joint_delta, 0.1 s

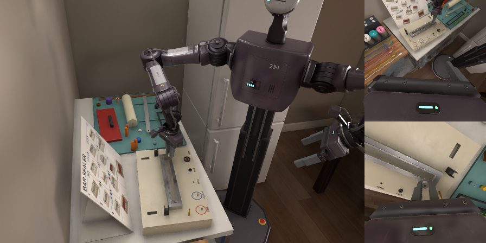R joints 61 66 -77 115 -82 -16 158, 385 -280 992, 0 0 -100, -37 -93 0, 16. L joints 137 66 -125 102 -63 53 48, 469 217 1288, -2 -67 -74, -100 3 0, 110. Torso joints 877. Base. Camera 1234 160 1830, -75 -34 -57, -46 89 6

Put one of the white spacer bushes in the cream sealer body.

R620384391431505532535496 L499502500501501499500500 T501 B500500500
